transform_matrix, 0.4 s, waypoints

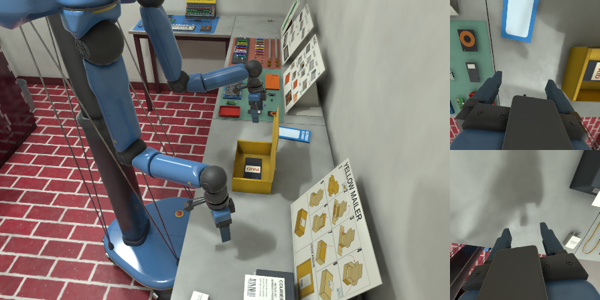R 400 -360 903, 11 -3 -99, 40 -91 7, 62. L 489 267 919, 14 -2 -99, -16 -99 0, 94. Base. Camera 478 -954 1773, -9 74 -66, 99 11 0
right matrix: 0.910 0.401 0.106 0.400 0.406 -0.913 -0.034 -0.360 0.084 0.074 -0.994 0.903; gripper: 0.062
left matrix: 0.976 -0.161 0.144 0.489 -0.159 -0.987 -0.025 0.267 0.146 0.001 -0.989 0.919; gripper: 0.094
base: 0.000 0.000 0.000

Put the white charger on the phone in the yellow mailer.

right matrix: 0.999 -0.041 0.035 0.364 -0.040 -0.999 -0.029 -0.503 0.036 0.028 -0.999 0.882
left matrix: 0.976 -0.161 0.143 0.489 -0.159 -0.987 -0.023 0.267 0.145 0.000 -0.989 0.919
